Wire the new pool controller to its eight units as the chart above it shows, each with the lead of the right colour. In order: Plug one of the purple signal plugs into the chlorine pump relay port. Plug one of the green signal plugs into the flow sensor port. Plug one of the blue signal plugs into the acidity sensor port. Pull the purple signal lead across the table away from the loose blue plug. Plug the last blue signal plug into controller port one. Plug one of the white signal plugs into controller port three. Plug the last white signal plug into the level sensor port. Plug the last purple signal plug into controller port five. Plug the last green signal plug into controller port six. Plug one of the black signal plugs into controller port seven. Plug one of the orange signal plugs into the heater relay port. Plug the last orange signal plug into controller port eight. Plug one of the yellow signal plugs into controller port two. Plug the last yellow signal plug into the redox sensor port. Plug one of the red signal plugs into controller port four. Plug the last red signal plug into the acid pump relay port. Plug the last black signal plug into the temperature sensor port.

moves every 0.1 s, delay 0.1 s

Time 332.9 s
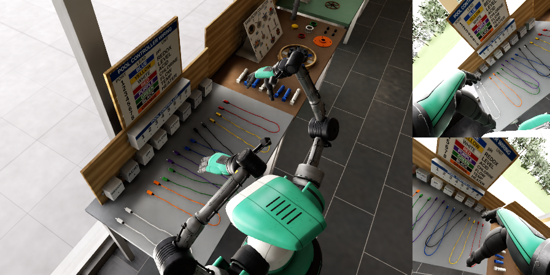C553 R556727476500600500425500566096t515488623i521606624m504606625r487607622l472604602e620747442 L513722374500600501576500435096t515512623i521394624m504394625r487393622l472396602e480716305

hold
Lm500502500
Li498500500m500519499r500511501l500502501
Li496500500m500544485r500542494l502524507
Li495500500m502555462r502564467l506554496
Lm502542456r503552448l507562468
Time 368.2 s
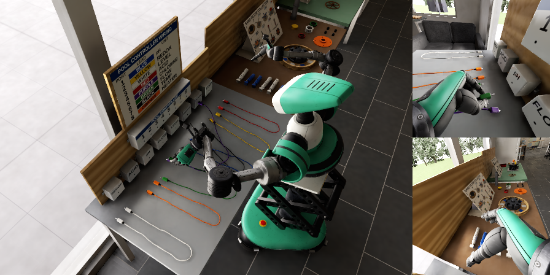C553 R574777605440571537553500585096t515488623i521606624m504606625r487607622l472604602e668770579 L458822460440575527541500591002t515466624i516441625m507456565r490459558l479460553e513763392

L497506536501510501500t501493498e494498524
Re501498500 L490503528501507500500e495499520
L487503518t501491498i501509497r500499499
L487504511500501500500t502489497i502511496m500500499
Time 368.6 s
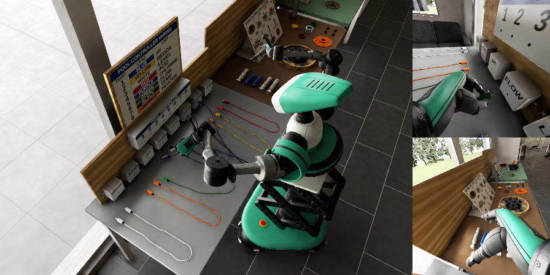C553 R573777605440570537553500585096t515488623i521606624m504606625r487607622l472604602e668770579 L457824477443574537554500584003t515466624i516441625m507455564r490458557l478459552e511762402

L490498506t501491498i501509497l500499499
L495500502t501494498i501507498
L498499501i501506498
Lt501493498m500500501l501501501
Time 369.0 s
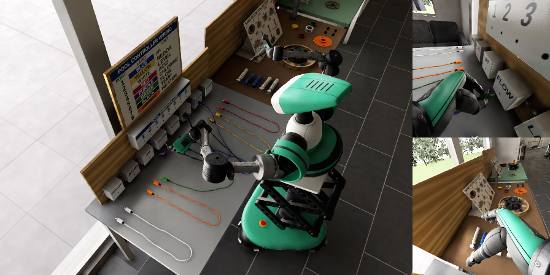C553 R573778605440571537553500585096t515488623i521606624m504606625r487607622l472604602e668770579 L453825480444574537555500584003t515466624i516441625m507455563r490457557l478458551e510763406

hold
L499500500
hold
hold
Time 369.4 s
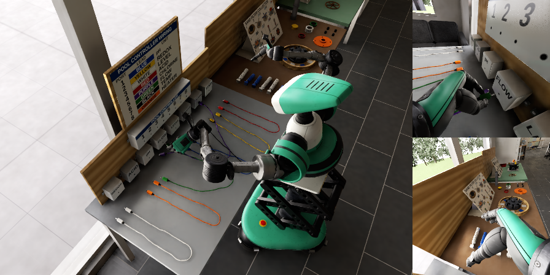C553 R573778605440571537553500585096t515488623i521606624m504606625r487607622l472604602e668770579 L453825480444574537555500584003t515466624i516441625m507455564r490457557l479459552e510763406

hold
L501500500
hold
hold
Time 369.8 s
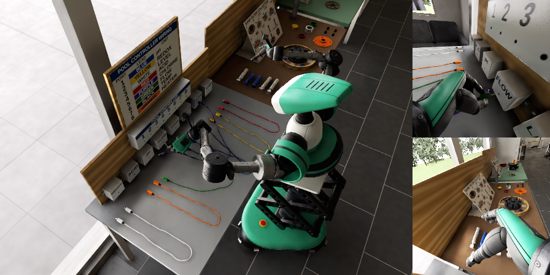C553 R573778605440571537553500585096t515488623i521606624m504606625r487607622l472604602e668770579 L453825480444574537555500584003t515466624i516441625m507455564r490457557l479459552e510763406

L499499501499500499500
L498499502498499497500
L498499503498499496500
L498499503498499496500
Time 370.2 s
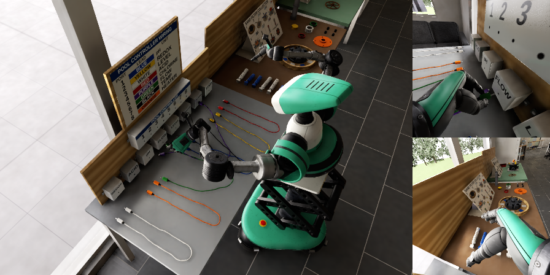C553 R573777605440571537553500585096t515488623i521606624m504606625r487607622l472604602e668770579 L452825481445576535554500584003t515466624i516441625m507455564r490457557l479459552e509763407

L499499503498499497500
L499499502499499498500
L498499502
L496499502
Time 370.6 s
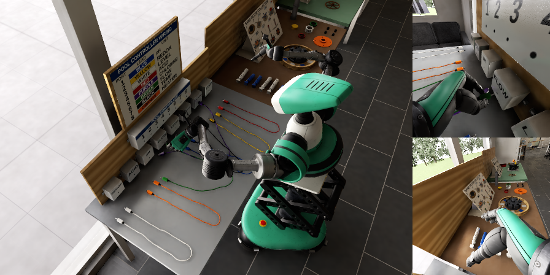C553 R573778605440571537553500585096t515488623i521606624m504606625r487607622l472604602e668770579 L452825482448579533553500585003t515466624i516441625m507455564r490457557l479459552e509762409

L496499502
L497500503
L497500503500499500500
L496500503
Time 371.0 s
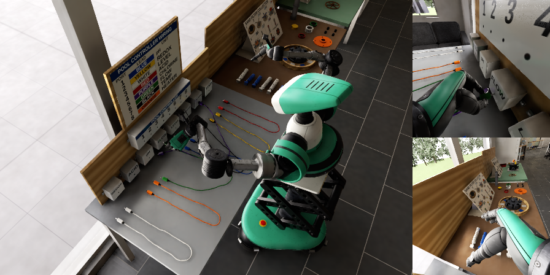C553 R573778605440571537553500585096t515488623i521606624m504606625r487607622l472604602e668770579 L450825483448579533553499585003t515466624i516441625m507455564r490457557l479459552e509763411

hold
Li501508498
Lt502491497i502510497m500500499
Lt502490497i502511496l500499499
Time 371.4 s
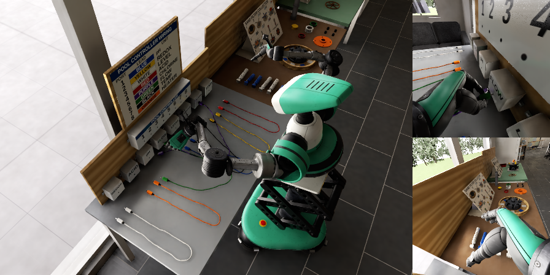C553 R573777605440571537553500585096t515488623i521606624m504606625r487607622l472604602e668770579 L450825484448579533552499585003t515466624i516441625m507455564r490457557l479459552e509763412

L499500501t502486496i502515495
L497500502499498500500t503476490i504524489m500500501l500500501
L495500504499497500500t505464481i507535480l500501501
L494500506500497501500m499500500
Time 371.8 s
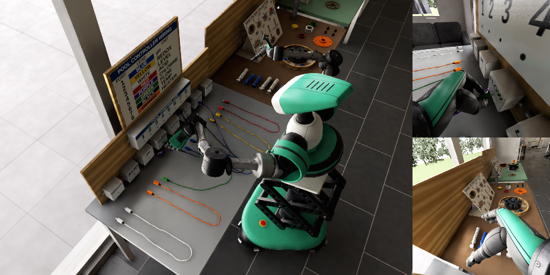C553 R574777605440571537553500585096t515488623i521606624m504606625r487607622l472604602e668770579 L449825484448579531551500586001t515464624i517441625m507455564r490457557l478458552e509763413

L494500507500497501500t506465482i506536479l500500499
L495500507500497500500i507536479m500500499
L496500507500498500500m500500499r500499499
L495501506
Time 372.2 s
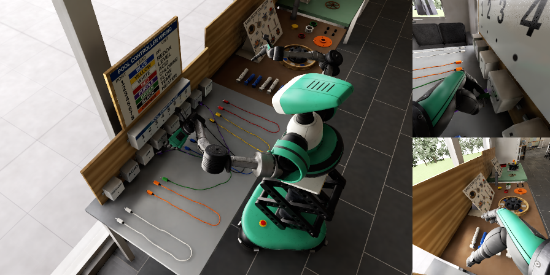C553 R574777605440571537553500585096t515488623i521606624m504606625r487607622l472604602e668770579 L448825485446580528546501589000t513463623i516441625m506455564r490457557l478459551e509763417

L495502506500500501500
L495501505
hold
L497499504
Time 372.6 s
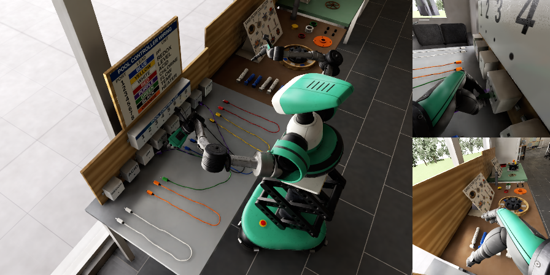C553 R574777605440571537553500585096t515488623i521606624m504606625r487607622l472604602e668770579 L447826485445579527545501589000t513463623i516441625m506455563r490457556l478459551e509764418

Lt509466483i508535480
hold
hold
L499500502501501500500
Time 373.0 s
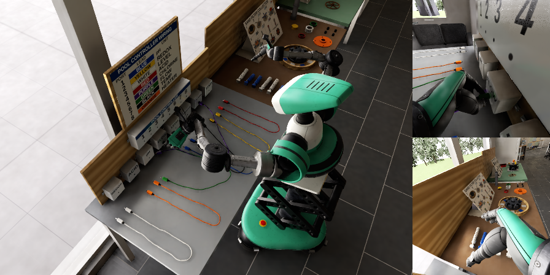C553 R574777605440571537553500585096t515488623i521606624m504606625r487607622l472604602e668770579 L447826485445579527545501589000t513463623i516441625m506455563r490457556l478459551e508764419

L500500501501503500500
L500499499501505500500
L500498498501506500500
L501498498501504500500
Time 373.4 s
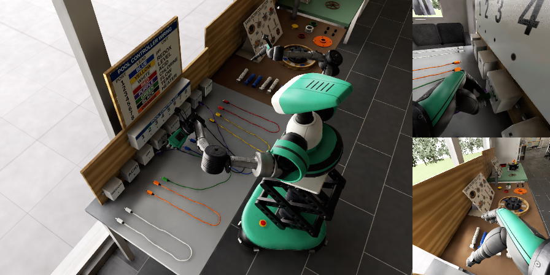C553 R573778605440571537553500585096t515488623i521606624m504606625r487607622l472604602e668770579 L447826485447579530549501587000t515464624i516442625m506455563r490457556l478459551e509763416

Lt507468484i507533482
Lt506474488i505528486
Lt506470486i506531484
Lt507467483i507534481
L501498500t507465482i507536479
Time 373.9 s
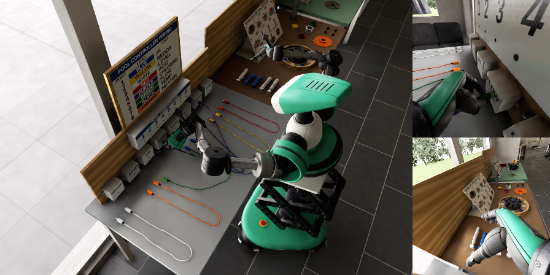C553 R573778605440571537553500585096t515488623i521606624m504606625r487607622l472604602e668770579 L447825485447579531552500586001t516464624i517441625m506455563r490457556l478459551e509763414

hold
Lt505470486i506531484
Lt502487495i502514495
Lt500501500i500499500
Lt500501500i500499500
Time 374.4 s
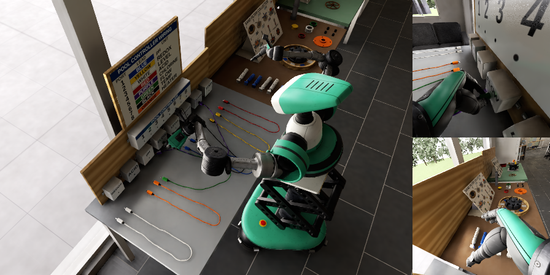C553 R573778605440571537553500585096t515488623i521606624m504606625r487607622l472604602e668770579 L447825485447579532552500586001t516464624i516441625m506455563r490457556l478459551e509763414

Lt500501500i500499500
Lt501502500i500499500
Lt501505500i500496500m500500501
L500500500t500507500i500494499m500500502r500500503l501502503
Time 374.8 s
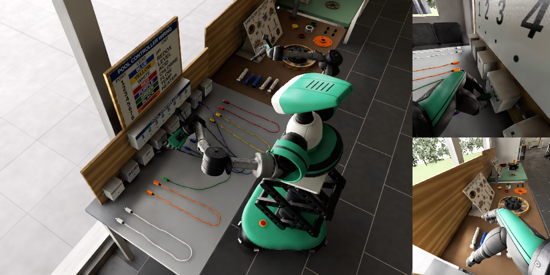C553 R573778605440571537553500585096t515488623i521606624m504606625r487607622l472604602e668770579 L448825485447579532552500586005t515467624i516439626m506455563r490457556l478459551e509763414

Lt499505500m500501507r500502506l501502505
Li499498500m500501505r500504505l500501504
Lm500502505r500502505l500500502
L500499499m500501504r500500503l500500502
